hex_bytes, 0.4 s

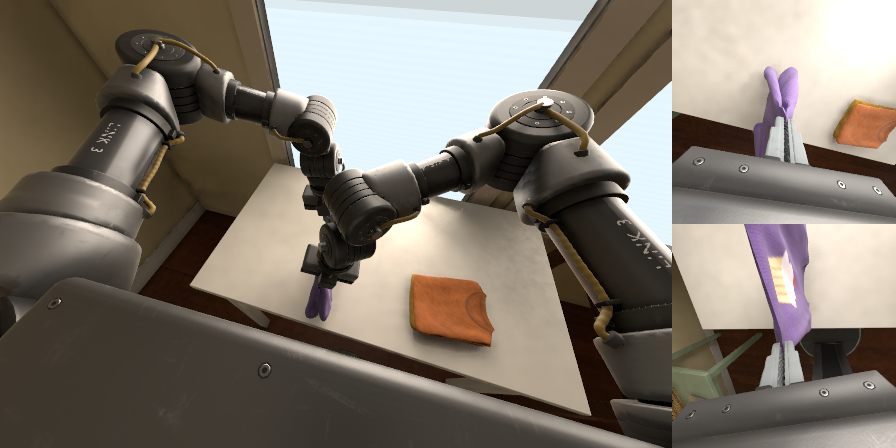R -35 515 209, -25 96 9, 95 26 -15, 5. L -15 514 371, 8 99 -7, 98 -9 -16, 3. Base. Head 14 54. Camera 783, 0 81 58, 100 0 0

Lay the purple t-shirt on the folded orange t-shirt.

7F89F88A278280F7F6F478109A794F7C080280BF70800800800800800
